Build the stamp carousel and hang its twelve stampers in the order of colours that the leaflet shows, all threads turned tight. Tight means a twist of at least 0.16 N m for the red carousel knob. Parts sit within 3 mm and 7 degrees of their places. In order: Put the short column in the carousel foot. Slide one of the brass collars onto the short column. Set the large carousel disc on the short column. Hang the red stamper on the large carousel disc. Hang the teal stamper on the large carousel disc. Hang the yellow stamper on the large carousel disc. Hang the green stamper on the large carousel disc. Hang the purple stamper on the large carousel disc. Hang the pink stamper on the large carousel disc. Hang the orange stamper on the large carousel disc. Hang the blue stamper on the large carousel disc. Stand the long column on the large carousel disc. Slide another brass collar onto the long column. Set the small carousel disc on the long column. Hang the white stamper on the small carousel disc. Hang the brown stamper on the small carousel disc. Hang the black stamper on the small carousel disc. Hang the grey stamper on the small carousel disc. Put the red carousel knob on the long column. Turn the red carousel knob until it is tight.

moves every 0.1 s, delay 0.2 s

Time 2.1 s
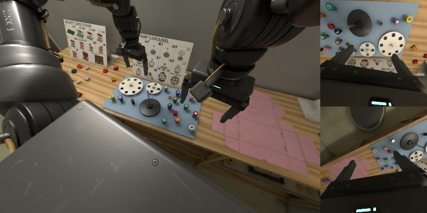C555 R535563297500600500415500553110e591482270 L473587372500600500415500553110e417504353

hold
B500500504
B499500515
B497500531
L498500500 B496500546
L496500499 B495500559
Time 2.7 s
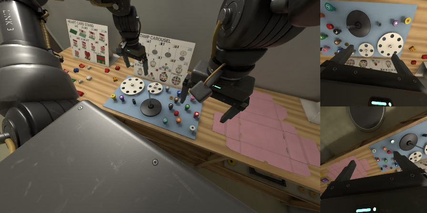C555 R535563297500600500415500553110e591482269 L473587372500600500415500553110e418504354

B494500568
R499500500 B494500573
L500499499 B493500577
B494500575
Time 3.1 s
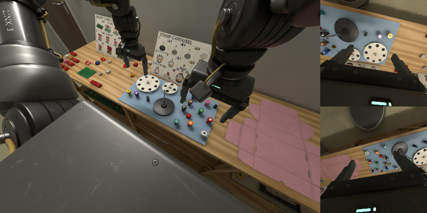C555 R535563297500600500415500553110e593482268 L473587372500600500415500553110e420504355

B494500571
B495500562
B495500552
B496500539
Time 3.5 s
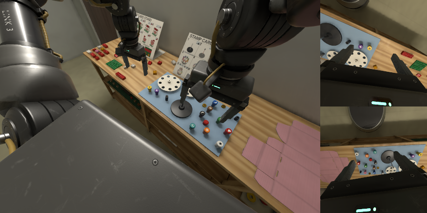C555 R535563297500600500415500553110e593482268 L473587372500600500415500553110e420504355

L502500500 B498500523
hold
R502500500 L503500501
hold
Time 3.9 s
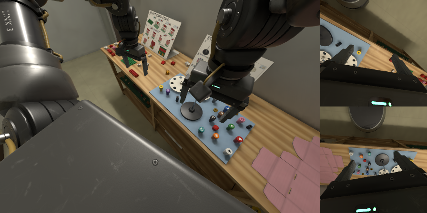C555 R535563297500600500415500553110e592482270 L473587372500600500415500553110e417504353

hold
hold
hold
hold
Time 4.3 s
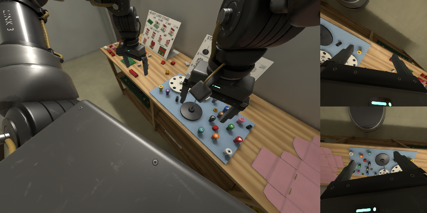C555 R535563297500600500415500553110e591482270 L473587372500600500415500553110e416504353

L501500500
hold
hold
hold
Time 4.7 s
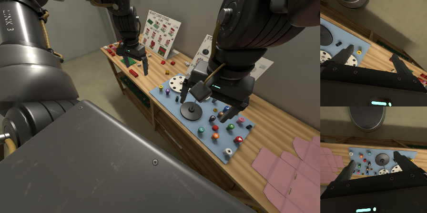C555 R535563297500600500415500553110e591482270 L473587372500600500415500553110e417504353

R511506501499504501496 L509505505499508501494
R523514504498509501488 L519510512497518502484
R538524506497515503500 L532517520496529504500
R546529508496519504492 L540521525495536506482
R551533508496521504500 L544525528496541507500e576502516
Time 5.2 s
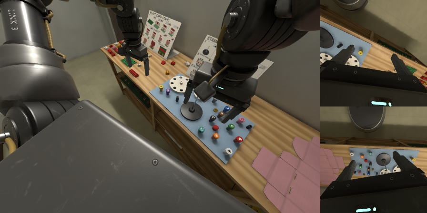C555 R539565298499600499418500557099e596484271 L477589374499600498421500561102e422504355

R552533508496522504492 L545526529496542507489e581505511
R551533508496521504500 L543525529498542507500
R550532509497521504493 L542525530499542508490e576519503
R550533509497522505500 L543525531500543508500
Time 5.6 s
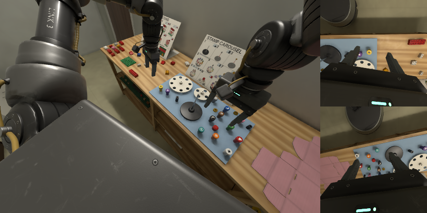C555 R556577300493600494436500576083e611495270 L491598384489599495460500592073e448505361

R550533509498522505492 L544525532501542508489
R551533510498522505500 L545525533503542508500e565533491
R551533510499521505493 L545525533504542507490e559539490
R550533510499521505500 L544525533505542507500e550544490
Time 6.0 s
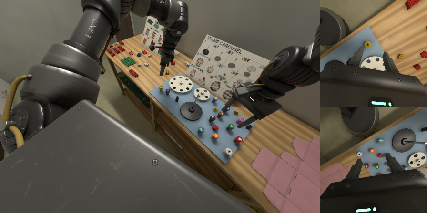C555 R575590304485599493460500592068e627508265 L507607396478597502514501599052e477513361

R550533510500521505492 L544523533506541506494e543541488
R550532510500522505500 L538520528506535505500e532538490
R550532510500522505493 L529515522505527504500e523530491
R551533511500522505500 L517509513503516502500e512519495
